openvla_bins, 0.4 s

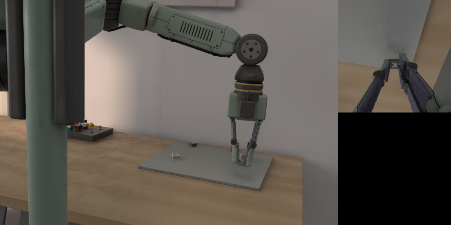R 170 102 873, -6 98 17, 98 9 -19, 17. Base. Camera 1027, 6 -98 -18

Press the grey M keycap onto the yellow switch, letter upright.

73 111 177 125 184 137 0 128 128 128
